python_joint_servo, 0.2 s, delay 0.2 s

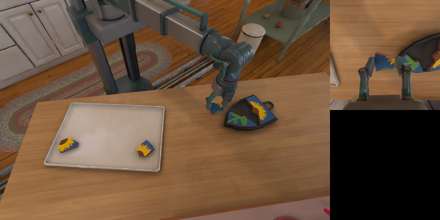R joints -2 92 155 155 0 -93 30, 818 22 83, -1 0 -100, 48 88 0, 54. Torso joints 588. Camera 1006 -381 627, -45 35 -82, 62 78 -1
arm.servo_j([-0.029, 1.612, 0.155, 0.155, -0.001, -1.618, 0.528])
arm.gripper.move(0.054)
torso.move(0.588)

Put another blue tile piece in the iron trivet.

arm.servo_j([-0.122, 1.592, 0.180, 0.180, -0.001, -1.593, 1.307])
arm.gripper.move(0.045)
